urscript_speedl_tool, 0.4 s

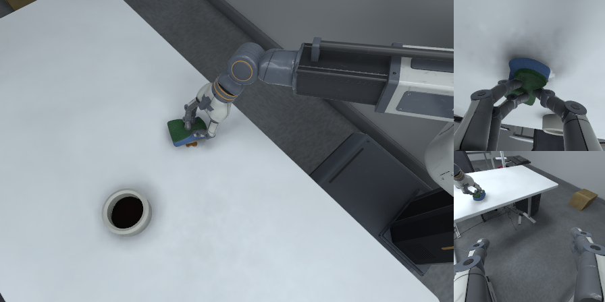R 341 510 772, -82 56 -9, -17 -8 98, 126, tips 0 -75 146, 12 74 147, -12 74 147. L -50 687 355, -47 87 -15, 51 13 -85, 11, tips 0 14 144, 12 -20 147, -12 -7 144. Camera 726, 5 92 39, 100 -5 0

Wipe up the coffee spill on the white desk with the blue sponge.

speedl(in_tool([0.000, 0.000, 0.000, 0.00, 0.00, 0.00]), a=5) # right
rq_move(0) # right
set_thumb([0.000, 0.000, 0.000]) # right
set_index([0.000, 0.000, 0.000]) # right
set_middle([0.000, 0.000, 0.000]) # right
speedl(in_tool([-0.006, -0.033, 0.009, 0.00, 0.00, 0.00]), a=5) # left
rq_move(255) # left
set_thumb([0.000, 0.003, 0.002]) # left
set_index([0.000, 0.000, 0.000]) # left
set_middle([0.000, 0.000, 0.000]) # left
